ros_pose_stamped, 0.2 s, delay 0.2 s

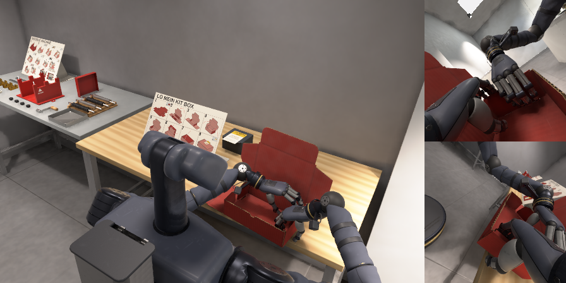R 502 -139 832, 1 5 -100, 1 100 5, 40, tips 15 19 124, 22 74 125, 3 74 125, -12 74 121, -28 76 110. L 581 -105 867, 4 -60 -80, -3 80 -60, 68, tips 15 -7 124, 21 -88 125, 4 -92 126, -13 -88 122, -27 -89 109. Base. Camera -378 -363 1696, 74 46 -50, 54 -84 2
right_pose: {position: {x: 0.5021, y: -0.1385, z: 0.8322}, orientation: {x: 0.005, y: 1.000, z: 0.027, w: 0.002}}
right_gripper: {position: 0.0398}
right_thumb: {thumb_x: 0.0155, thumb_y: 0.0191, thumb_z: 0.1240}
right_index: {index_x: 0.0220, index_y: 0.0741, index_z: 0.1251}
right_middle: {middle_x: 0.0034, middle_y: 0.0738, middle_z: 0.1251}
right_ring: {ring_x: -0.0120, ring_y: 0.0738, ring_z: 0.1210}
right_little: {little_x: -0.0278, little_y: 0.0758, little_z: 0.1095}
left_pose: {position: {x: 0.5809, y: -0.1046, z: 0.8670}, orientation: {x: -0.022, y: 0.949, z: -0.315, w: 0.015}}
left_gripper: {position: 0.0681}
left_thumb: {thumb_x: 0.0154, thumb_y: -0.0066, thumb_z: 0.1245}
left_index: {index_x: 0.0207, index_y: -0.0877, index_z: 0.1252}
left_middle: {middle_x: 0.0041, middle_y: -0.0917, middle_z: 0.1258}
left_ring: {ring_x: -0.0125, ring_y: -0.0880, ring_z: 0.1218}
left_little: {little_x: -0.0272, little_y: -0.0885, little_z: 0.1094}
base: {forward: 0.0000, left: 0.0000, turn_left: 0.000}

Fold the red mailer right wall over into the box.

right_pose: {position: {x: 0.5036, y: -0.1391, z: 0.8318}, orientation: {x: 0.006, y: 1.000, z: 0.027, w: 0.002}}
right_gripper: {position: 0.0402}
right_thumb: {thumb_x: 0.0154, thumb_y: 0.0185, thumb_z: 0.1241}
right_index: {index_x: 0.0221, index_y: 0.0745, index_z: 0.1251}
right_middle: {middle_x: 0.0030, middle_y: 0.0743, middle_z: 0.1250}
right_ring: {ring_x: -0.0121, ring_y: 0.0750, ring_z: 0.1210}
right_little: {little_x: -0.0274, little_y: 0.0773, little_z: 0.1095}
left_pose: {position: {x: 0.5824, y: -0.0883, z: 0.8963}, orientation: {x: -0.023, y: 0.955, z: -0.295, w: 0.009}}
left_gripper: {position: 0.0553}
left_thumb: {thumb_x: 0.0154, thumb_y: -0.0067, thumb_z: 0.1245}
left_index: {index_x: 0.0212, index_y: -0.0826, index_z: 0.1253}
left_middle: {middle_x: 0.0041, middle_y: -0.0740, middle_z: 0.1238}
left_ring: {ring_x: -0.0125, ring_y: -0.0883, ring_z: 0.1211}
left_little: {little_x: -0.0276, little_y: -0.0903, little_z: 0.1092}
